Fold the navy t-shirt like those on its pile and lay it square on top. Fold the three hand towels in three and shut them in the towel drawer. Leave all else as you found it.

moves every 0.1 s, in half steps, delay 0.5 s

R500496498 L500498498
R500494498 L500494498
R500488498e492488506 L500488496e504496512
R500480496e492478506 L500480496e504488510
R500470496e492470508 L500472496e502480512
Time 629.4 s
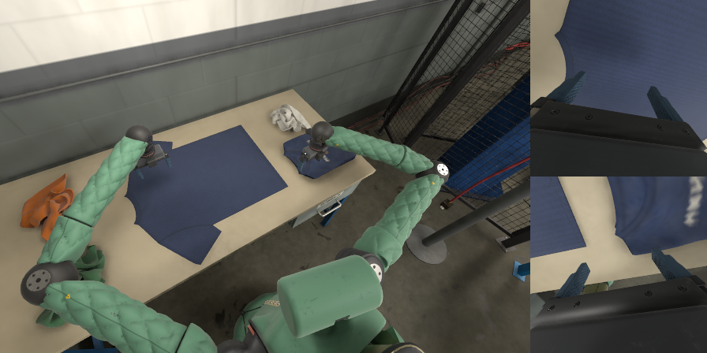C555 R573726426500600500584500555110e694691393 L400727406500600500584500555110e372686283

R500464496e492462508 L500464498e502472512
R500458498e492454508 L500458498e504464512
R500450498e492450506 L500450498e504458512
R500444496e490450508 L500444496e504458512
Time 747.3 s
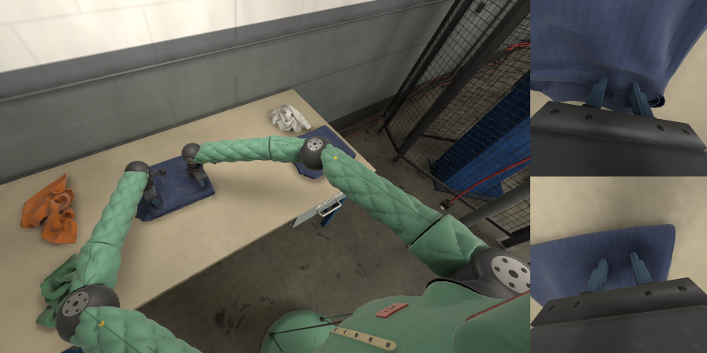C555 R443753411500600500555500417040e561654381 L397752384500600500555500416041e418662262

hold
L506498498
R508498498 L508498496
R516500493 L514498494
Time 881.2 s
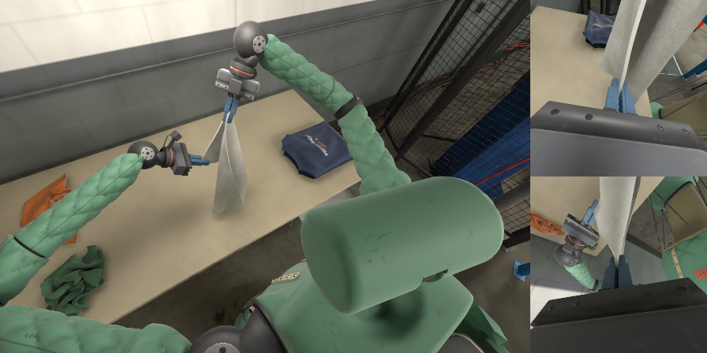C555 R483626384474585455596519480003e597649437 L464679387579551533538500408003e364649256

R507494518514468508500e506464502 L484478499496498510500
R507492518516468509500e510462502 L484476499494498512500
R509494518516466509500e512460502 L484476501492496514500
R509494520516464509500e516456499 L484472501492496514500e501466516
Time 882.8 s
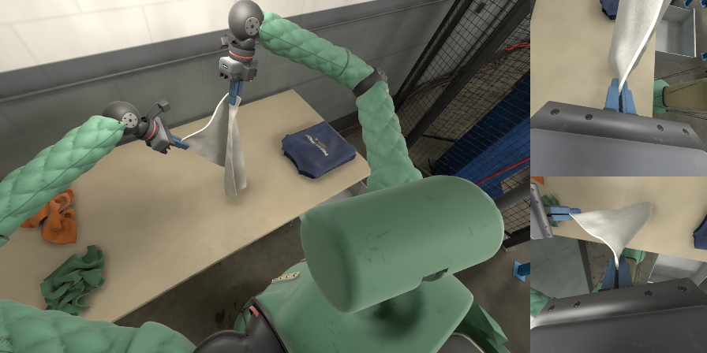C555 R487622401485596478563526573003e607620437 L448659387557577530546500411003e363623257

R505492520514468500500e500472496 L494462502499496518500
R505494518514468498500e500478498 L494462502499494518500
R505496520516466497500e498470496 L494462504499494516500
R503494520516466497500e494480498 L494462504499494516500
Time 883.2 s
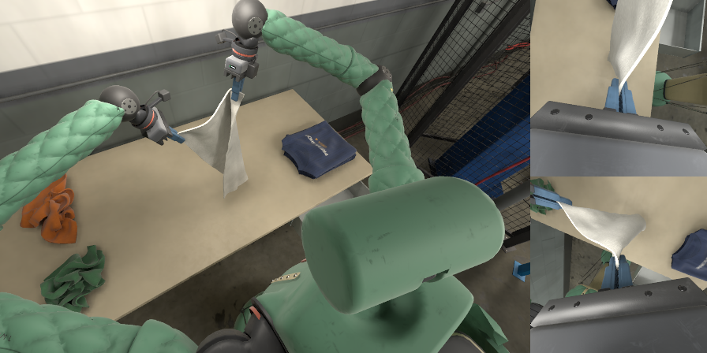C555 R488622406484598487538519591003e609620437 L445652388547584526548501412003e364616260

R503494520516466497500e492494500 L496462504499496516500
R501496520516466497500e494486498 L494460504501496518500
R503496522516468497500e502470494 L494460502501494518500
R503494520514468498500e500480496 L496458502499494518500
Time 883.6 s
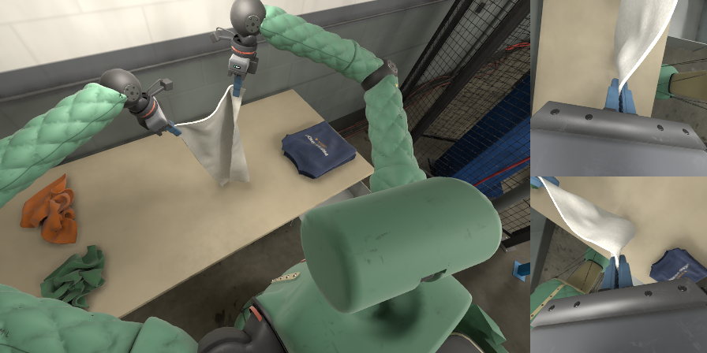C555 R488622411487599494515508599003e611613436 L443644389536590526550505414003e366608263

R503494518514466498500e494498500 L498458502499496516500
R501496520514468498500e490506502 L498462502499496516500
R501496518514472498500 L498464502498496514500
R501496516512474498500 L498468502498496514500
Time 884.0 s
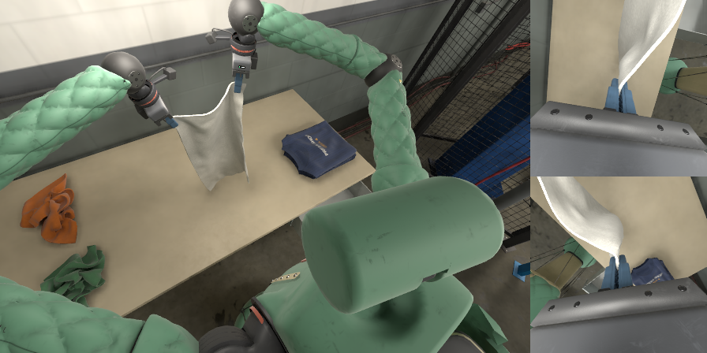C555 R489621416490599502490497599003e612608435 L442637390524593526552510415003e368600266

R500496512510478500500 L498470502500496512500e515474520
R500496510508482500500 L498474500500496510500
R502496506508484500500 L500476498500498508500
R500496504506488500500 L500482498500498506500
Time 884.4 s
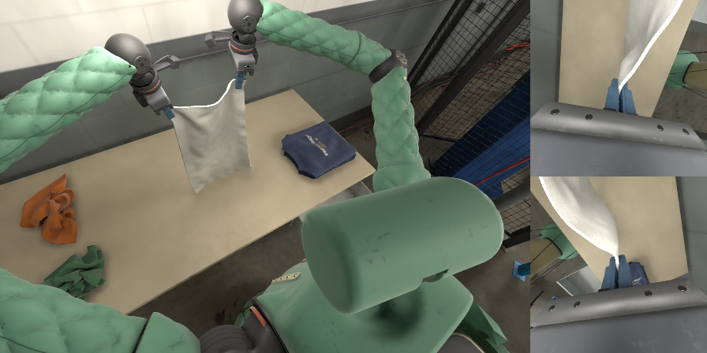C555 R489621420490599510466488593003e613604434 L440629391512596526554516417003e371592268

R500496502504492500500 L500488498
R500496500502494500500 L500492498
L500494498500500502500
R500496498
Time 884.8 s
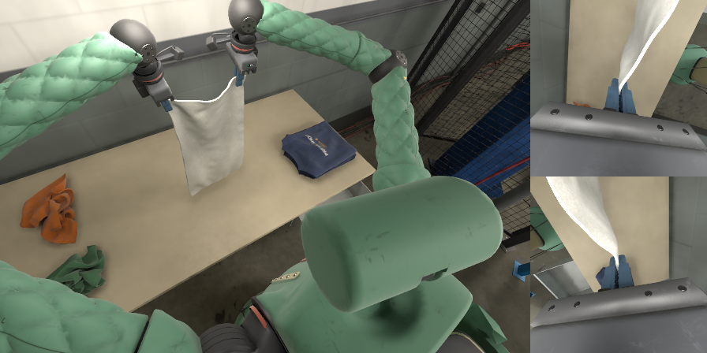C555 R489621424489598515452482586003e613604434 L440623392503597525554519418003e374585270

hold
hold
hold
hold
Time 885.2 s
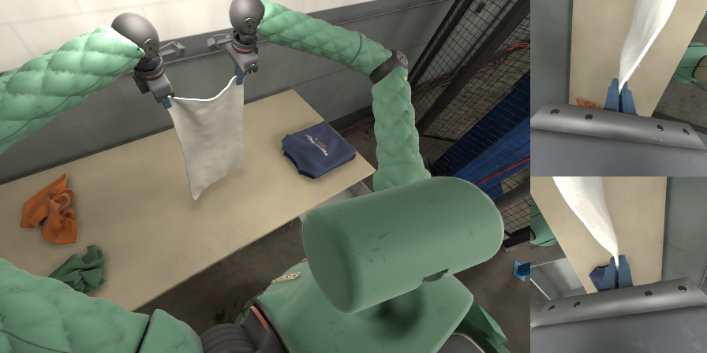C555 R489621425489598517446479581003e614605434 L440621392500597525554521419003e375584271

R500498496
R498496494 L500498496
R498496496
hold
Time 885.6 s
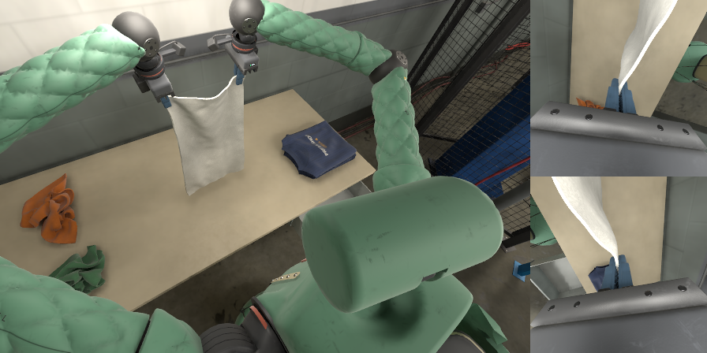C555 R489621425488598517446479581003e614605434 L440621392499597524554521419003e375583271

hold
hold
hold
hold
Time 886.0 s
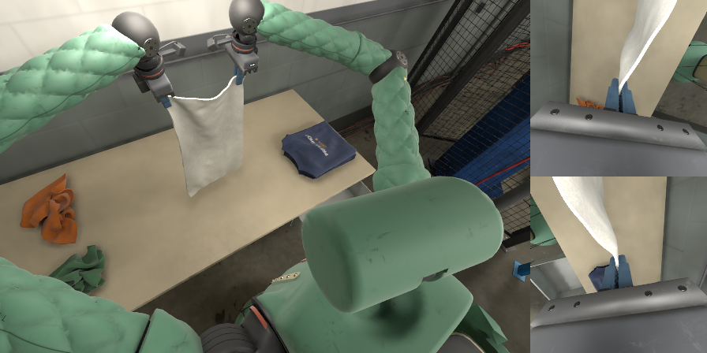C555 R488621425488598517446479581003e613605434 L440621392499597524554521419003e375583271

hold
hold
hold
hold
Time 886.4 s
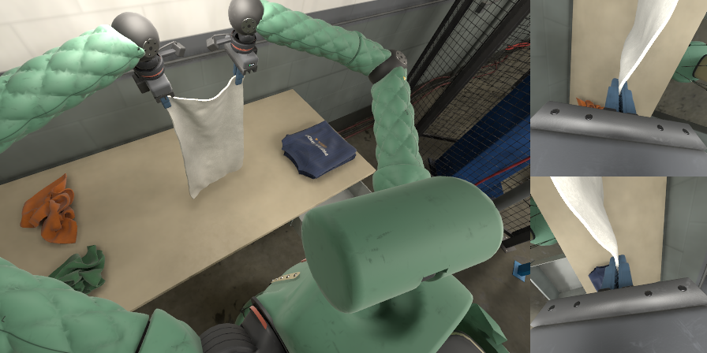C555 R488621425488598517446479581003e613605435 L439621392499597524554521419003e375583271

hold
hold
hold
hold
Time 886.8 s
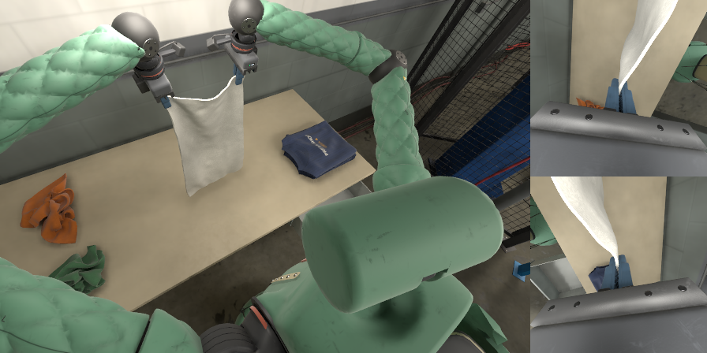C555 R488621425488598517446479581003e613605435 L440621392499597524554521419003e375583271

hold
hold
hold
hold
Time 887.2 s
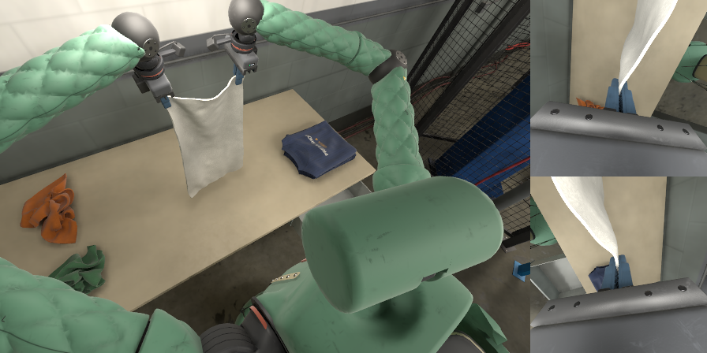C555 R488621425488598517446479581003e613605435 L440621392499597524554521419003e375583271

hold
hold
hold
hold
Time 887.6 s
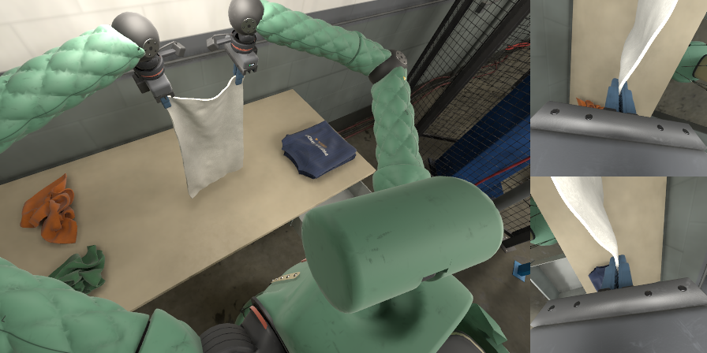C555 R488621425488598517446479581003e613605435 L440621392499597524554521419003e375583271

hold
hold
hold
hold
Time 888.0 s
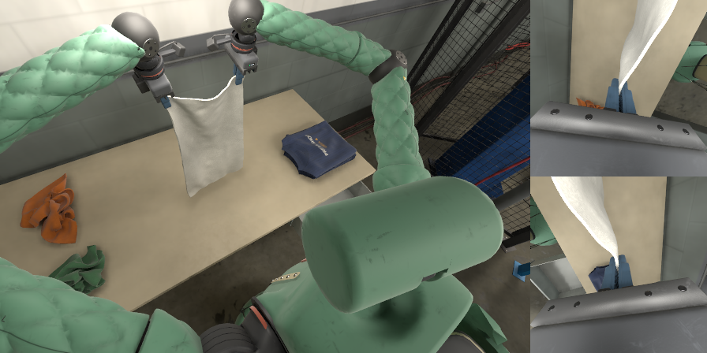C555 R488621425488598517446479581003e613605435 L440621392499597524554521419003e375583271

R498496500 L498496500
R494498506 L494496506
R489498516 L489498516
R483498525 L481498525
R477498535502500500500 L475498535500498504500e507504530
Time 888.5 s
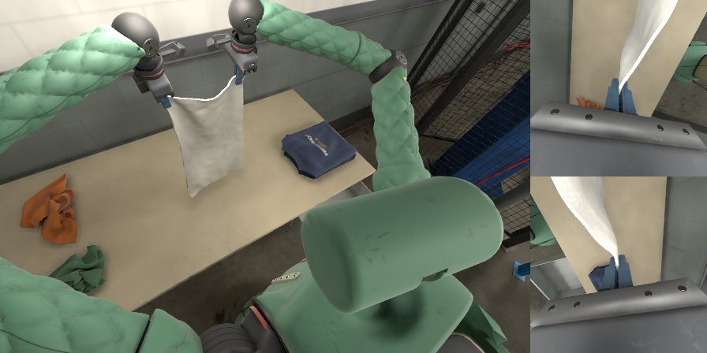C555 R488621425488598517446479581003e613605435 L440621392499597524554521419003e375583271

R473498543 L469498541e511502536
R470498551 L466498547500498504500e511504540
R466498555502498502500 L462498551500498504500e512510546
R462500557504498502500 L458498557502500506500e516508551
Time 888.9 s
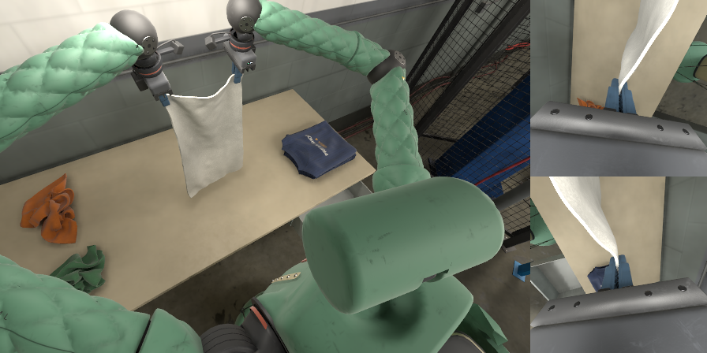C555 R486621428488598517446479581003e612605435 L438621395500597524554521418003e375584272

R462502561504500502500 L456502560500498506500e518510553
R464504559504500502500 L458502555500498506500e520508553
R466502555 L462504551500498508500
R472504545504500502500e462506501 L467504543502498508500
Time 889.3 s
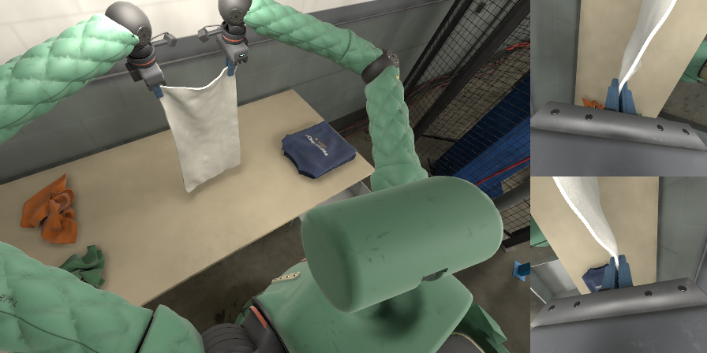C555 R481621437489598517446479581003e607605435 L431621403498597524555521419003e377584277

R477504535e466506501 L475504535502498506500
R483506529504500502500e472510501 L481506527500498506500
R487508520 L487508518500498506500
R492510510502498502500 L490510510500498506500
